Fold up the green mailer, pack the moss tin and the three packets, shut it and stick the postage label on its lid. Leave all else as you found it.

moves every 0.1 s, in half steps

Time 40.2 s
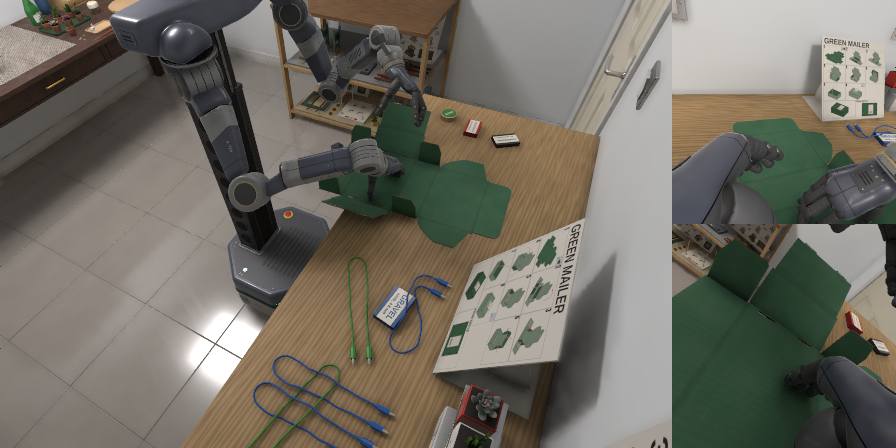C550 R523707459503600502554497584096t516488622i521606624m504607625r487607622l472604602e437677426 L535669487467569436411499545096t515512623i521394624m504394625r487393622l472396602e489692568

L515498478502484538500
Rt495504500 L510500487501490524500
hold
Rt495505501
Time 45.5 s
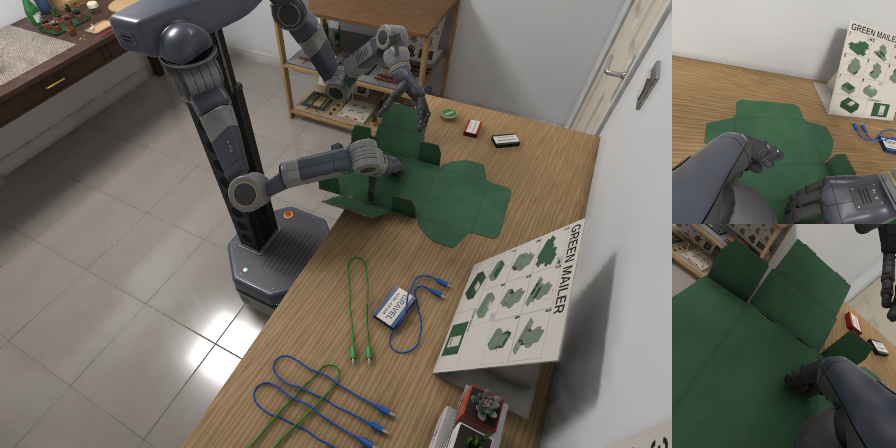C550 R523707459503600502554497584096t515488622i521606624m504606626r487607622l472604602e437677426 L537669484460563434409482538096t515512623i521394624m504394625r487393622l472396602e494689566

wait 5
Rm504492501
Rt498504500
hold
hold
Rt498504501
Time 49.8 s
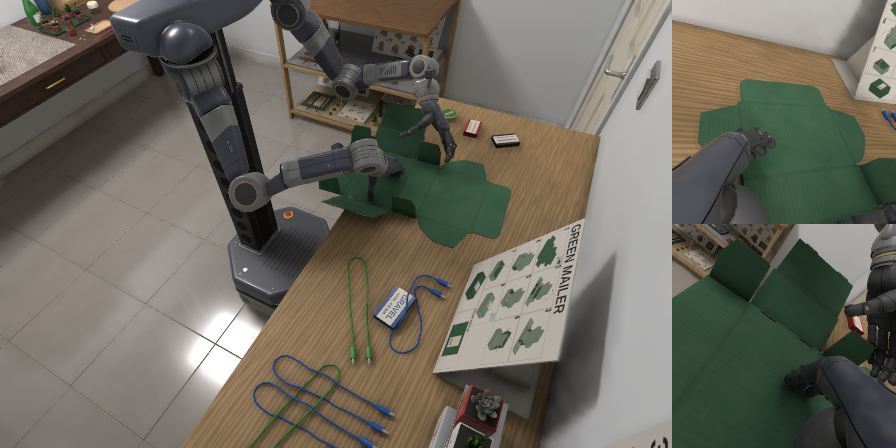C550 R523707459502600501553497585096t515488622i521606624m504607624r487607622l472604602e438676426 L555692477450561439414470541096t515527614i521379614m504379616r487378612l472382591e501685562

Rt500504501 L488544502t500501500i500502501m500501500
L473514513t500495503i500504503m500502501
L464488516499500497500t500499500i500499500m501500500
L464470514498500495500m500499500
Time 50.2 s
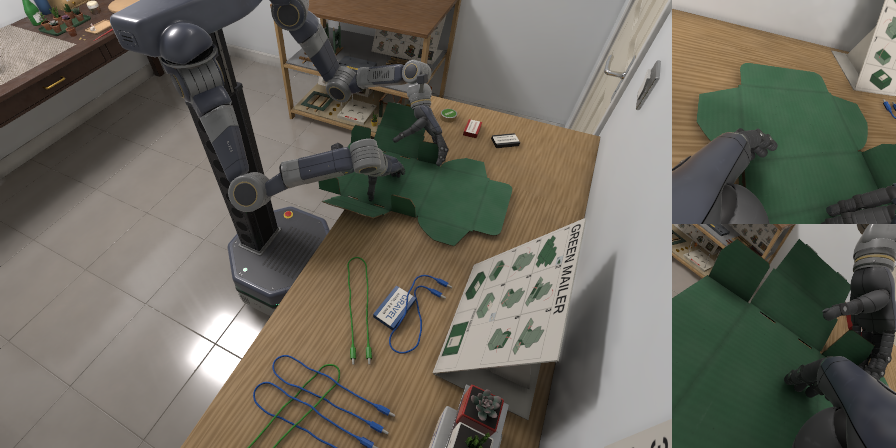C550 R523707459503600502553497585096t515489622i521606624m504606625r487607622l472604602e437676426 L549694479450561438413471541096t515526615i521381616m504380616r488376610l472382591e495689564

L461464512499500493500
L456466513499500493500r500503502
L451472515497500492500
L448480518496500494500r500506504
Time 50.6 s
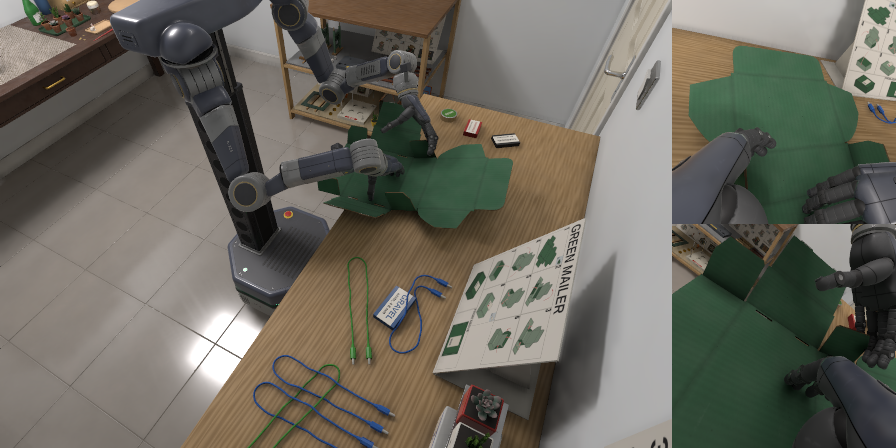C550 R523707459502600502552497585096t515489622i521606624m507607625r487607622l472604602e437676426 L541687482455563437412478541096t515527614i521379615m504379616r488373609l472382591e489692566

L443488518496502494500r499508505
Rm498492503 L441498519498502495500r498509505
L442510520498500495500r497510506
Rm497492503 L444518521497500497500r497510506
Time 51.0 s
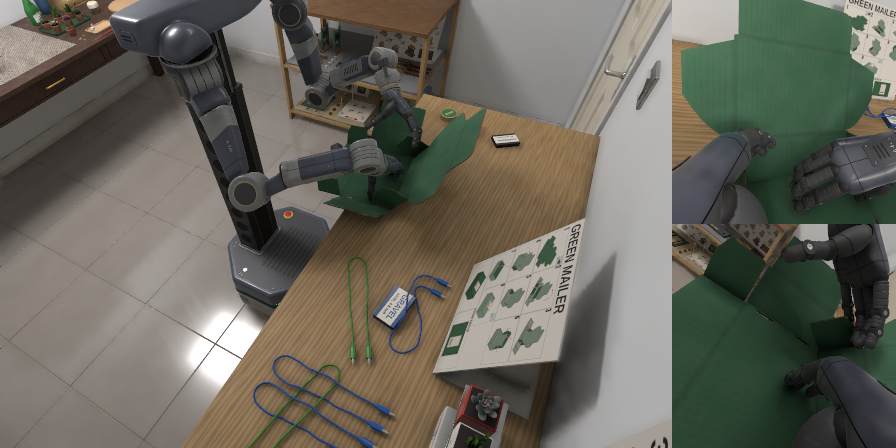C550 R522707459503600502552497586096t514489622i521606624m507607626r487607622l472604602e438676426 L529686487460564435410486542096t515527614i521379615m504379616r491376610l471382591e476696567

Rt501503501m497492502 L457522515498500499500r496510506
Rm496492502 L475526509
Rt502503501 L490520504r495506503
Rt503503501 L497516501
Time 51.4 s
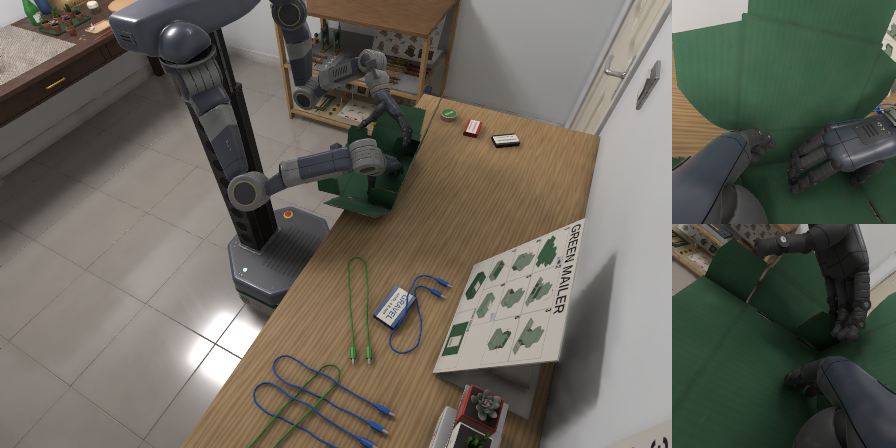C550 R522707460503600502551497586096t513489622i521606624m505606625r487607622l472604602e438676426 L524688489461565434410489542096t514528614i521379615m504379616r492382614l471381591e466698567

Rm497492502 Lr494502501
Rt504503501m496492502 Lr493501501
Lr492500500
Lr492499500l501501501
Rt505503501 Lr491499500
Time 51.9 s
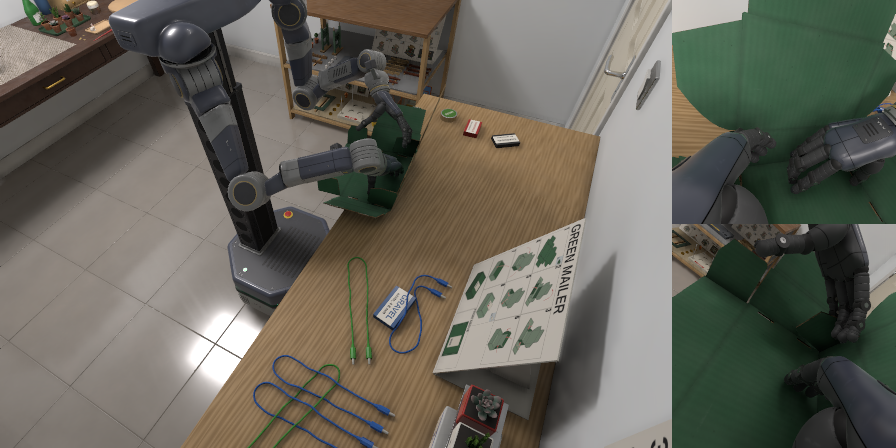C550 R522707460503600502551497586096t513489622i521606624m504606625r487607622l472604602e438676426 L524688489462565435410489542096t514528614i521379615m504378616r491382613l471381590e466698567

Lr491498500
Rt506503501 Lr490499500l501502502
Lr490499500
L503512499r489500500l502503503
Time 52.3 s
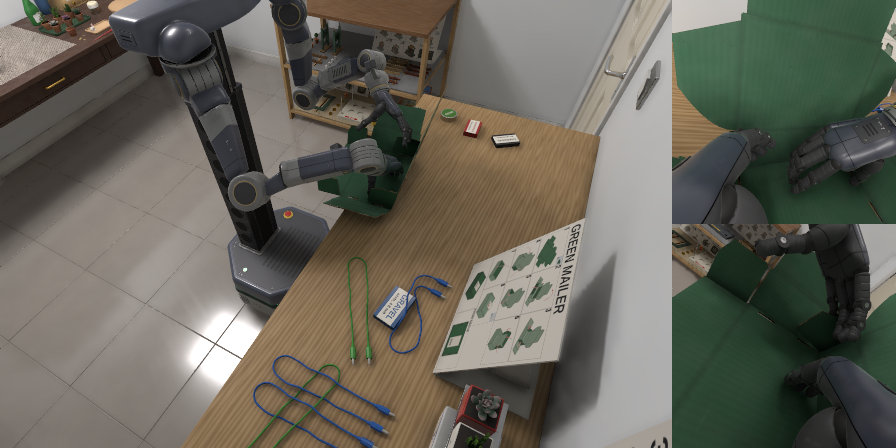C550 R522707460503600502551497586096t514489622i521606624m504606625r487607622l472604602e438676426 L524688489462565435410489542096t514528614i521379615m504378616r490379613l470381590e466698567

Lr489500500
Rt506503500 Lr489500499
Rt507503500m496493501 Lr489500499l503502502
Lr489500499
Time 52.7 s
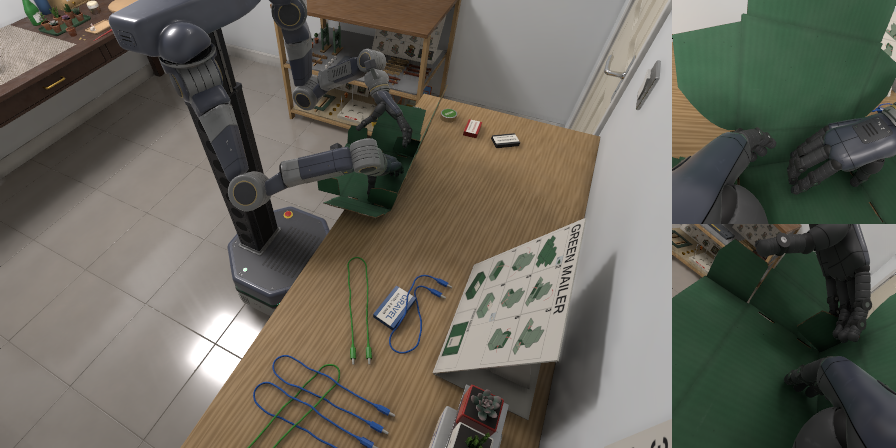C550 R522707460503600502550497586096t515489622i521606624m504606625r487607622l472604602e438676426 L524688489462565435410489542096t514528614i521379615m504378616r489379612l470381590e466698567

Lr488499500l504502502
Rt506502501
Rm496492502 Lr488499500
Ll505503503
hold
Rm496493503 Ll506504503
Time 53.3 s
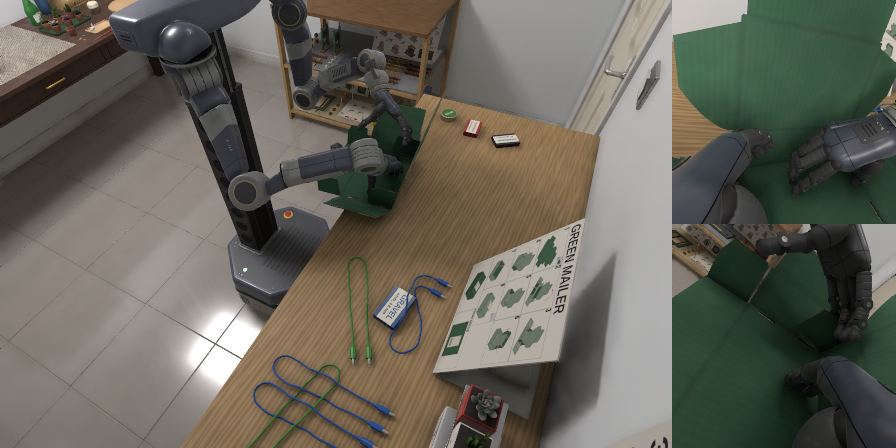C550 R522707460502600502550497586096t515489622i521606624m504606625r487607622l472604602e438676426 L524688489462565435410490542096t514528614i521379615m504378616r488378612l470381590e466698567

hold
Ll507505504
hold
Lr488500499
Ll507505504
hold
Rt505502501m497493502 Lr487500499l508506504
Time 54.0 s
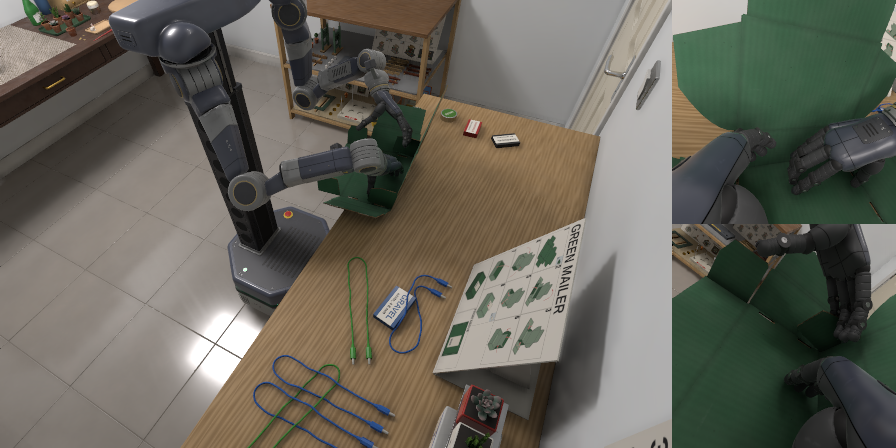C550 R522707460502600502550497586096t516489622i521606624m504606625r487607622l472604602e438676426 L524688489462566435410490542096t514528614i521379615m504378616r488378612l470381590e466698567

hold
Rt504502501 Ll508506504
hold
Rm497494502
Lr486498499l509505504
L496514499500498511500
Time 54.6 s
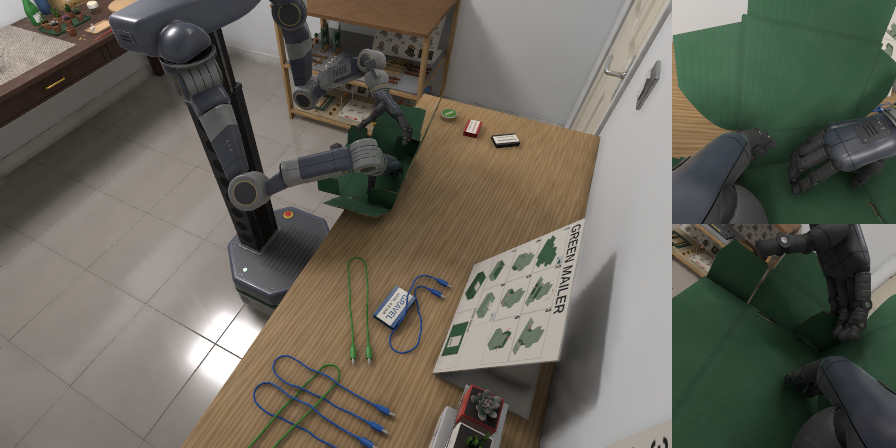C550 R522707460502600502550497586096t516489623i521606624m504606625r487607622l472604602e438676426 L524688489462565435410490542096t514528614i521379615m504378616r488378612l471381590e466698567

Rt504503501 L488514502500494511500l509506505
L487514501499494508500
Rm496495502 L494512500499496508500l509506504
hold
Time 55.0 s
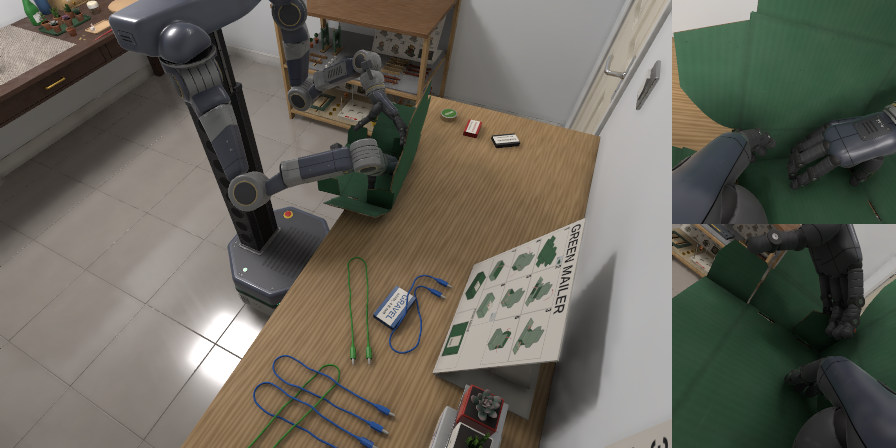C550 R522707460502600502550497586096t516489623i521606624m504606625r487607622l472604602e438676426 L522689490464565433408489538096t514528614i521379615m504378616r487380613l471381591e461698566

Lr487497498l510506504
Rt503502500
Lr487496497
Ll511507505
Rt505502501
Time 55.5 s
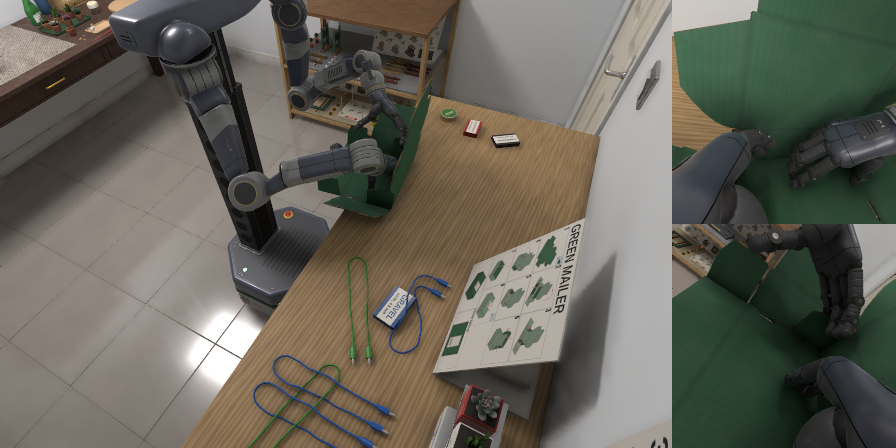C550 R522707460502600502551497586096t516490622i521606624m504607625r487607622l472604602e438676426 L522689490464565433408488538096t514528614i521379615m504378616r487379613l471381591e461698566

Rt504502501
Lr487496497l511506504
Ll511505503
Rt503502500m496495501 Lr487495496
hold
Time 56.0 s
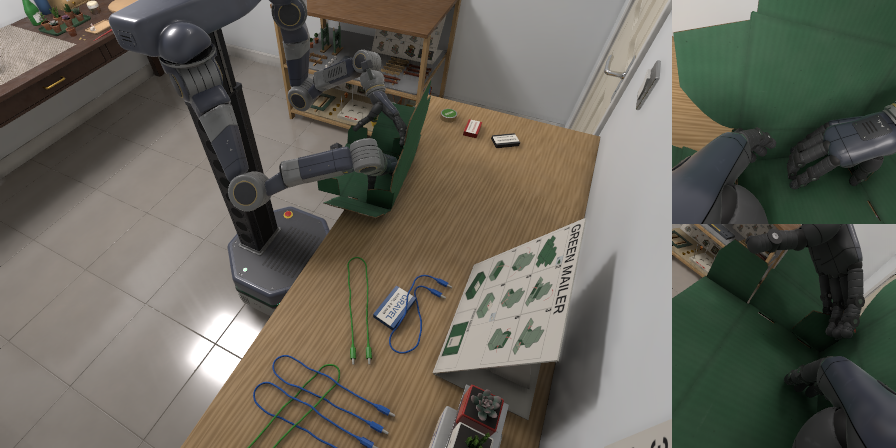C550 R522707460502600502550497586096t516489622i521606624m504606625r487607622l472604602e438676426 L522689490464565433408488539096t514528614i521379615m504378616r487379613l471381590e461698566

Rt503503501 Ll512506504
hold
hold
Rm497495502
hold
Ll513507504
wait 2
Rt503502500 Ll513508504
Lr488496496
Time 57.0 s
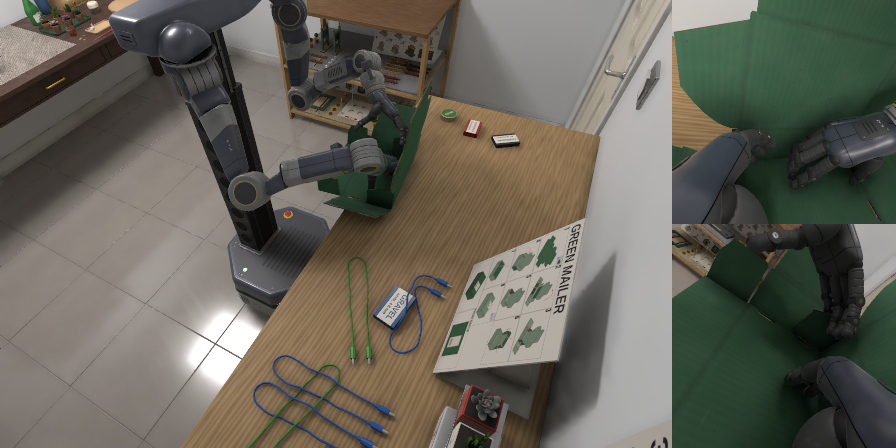C550 R522707460502600502551497586096t516489623i521606624m504606625r487607622l472604602e438676426 L522689490464565433408488538096t514528614i521379615m504378616r487378612l471381590e461698566

Rm497495502 Ll514508504
Lr488495496
hold
Rt502502501
hold
Rm497495503 Ll515508504
Lr488494497
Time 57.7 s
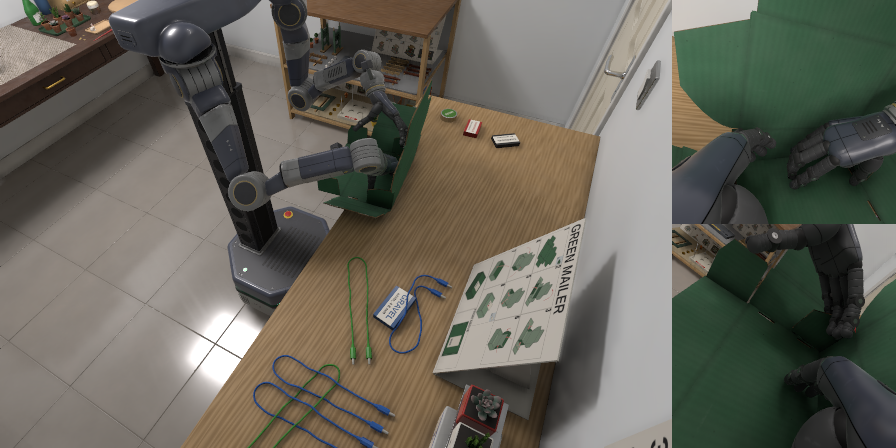C550 R522707460502600502551497586096t516489623i521606624m504606625r487607622l472604602e438676426 L522689490464565433408488539096t514528614i521379615m504378616r487378612l471381590e461698566

hold
Ll515508505
Rt502503501e501516520 Lr488496497
Rm496495501e503528536 Lr488497497l516509505
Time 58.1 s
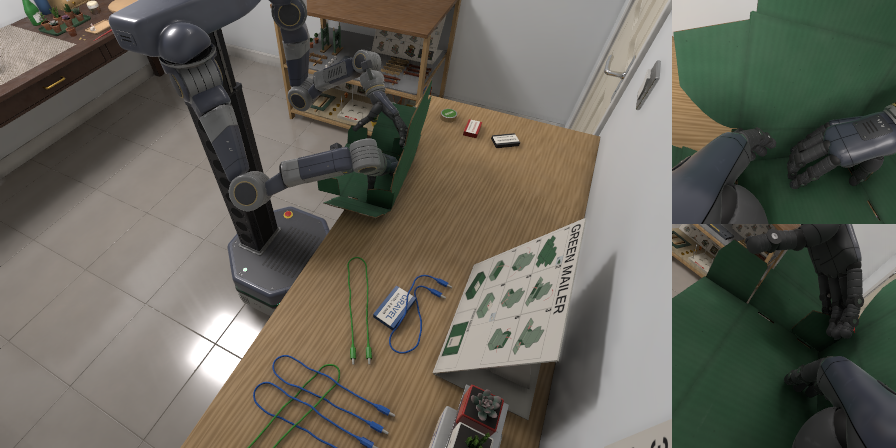C550 R522707460502600502551497586096t516490623i521606624m504606626r487607622l472604602e438677427 L522689490464565433408488539096t514528614i521379615m504378616r488377612l471382591e461698566

Rt502502500e504530543 Ll516508505
Re506526543 Ll516508504
Re506524543 Ll516508504
Re506522543
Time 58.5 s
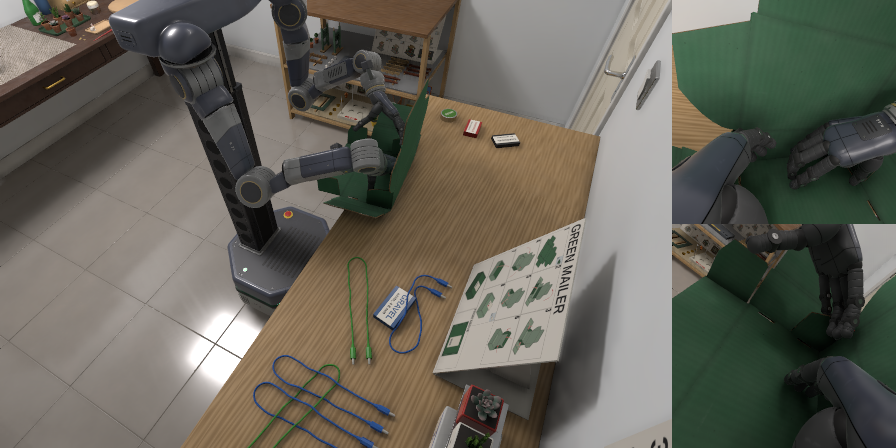C550 R522707460502600502551497586096t516490622i521606624m504607625r487607622l472604602e440682436 L522689489463565433409488539096t514528614i521379615m504378616r488379613l471384593e462698566

Re506520543 Lr487495496
R499520497t501509504i500497501m498494501r500497500l500498501e505518541
R496492499t500520503i500489501m500487500r500488500l500491504e508508523 Lr487494495
R491456501t500518502i500489501m500488500r500488500
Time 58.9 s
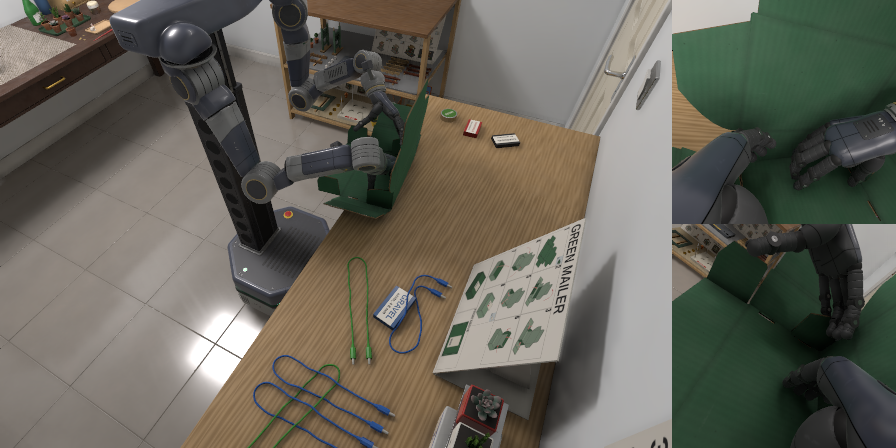C550 R522705460501600501551499586082t516501626i521598626m503598626r488599622l472599605e442685443 L523689489463565433409489539096t514528614i521379615m504378616r489379612l472386594e462698566

R488424504499504502500t499510500i500488500m501489500r500488500 Ll514505501
R480416507503506499500t499505499i500489500m500488500r500488500l501493503 Lr486494496l513502499
R468428515511514494500t500509499i500489500m500488500r500488500l501486503 Ll513500498
R458446520522524489500t500511500i500489500m500488500r500488500l500480503 Lr485496497l512499497
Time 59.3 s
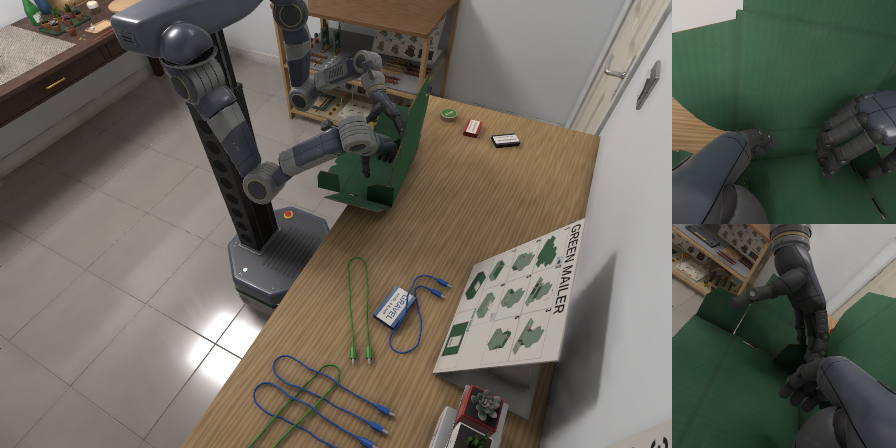C550 R517689462504600507558492581057t515512625i521584626m504584625r488584622l473586609e443684442 L522689489463565433409489539096t515527614i521379615m504378616r488375610l472385594e462698566

R452466522526530489500t500510500i500489500m500488500r500488500l500485501 Ll512499497
R452478522529530488500t500509500i500488500m500488500r500488500l500490500 Lr485499498l511499497
R454484523531530487500t500503499i500497499m500498499r500495500l500499500 Lr486501499l511499497
R454488523529530488500t501518496i500491498m500495499r500496500l500498500 Lr486502500l511499497
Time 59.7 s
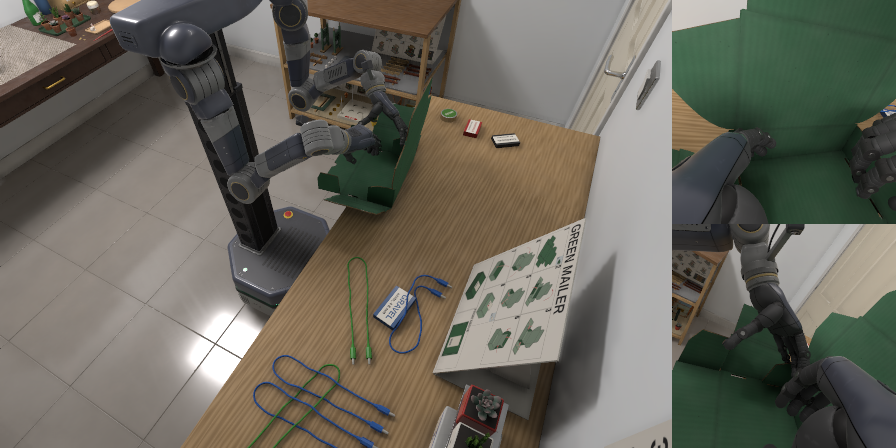C550 R507683467518595526573469561037t515522624i521573625m504574625r488573622l472574609e429693451 L522689489463565433409489539096t515527614i521379615m504378616r488374609l471381591e462698566

R454488525529530488500t500502500i500497500m500497500r500498500 Lr486503501
R454488525529530486500t501508498i500493499m500495499 Lr486503502
R453488526529530486500t499494502i500501501m500499501 Lr486503502
R451492526529530486500 Lr487504502l511502499
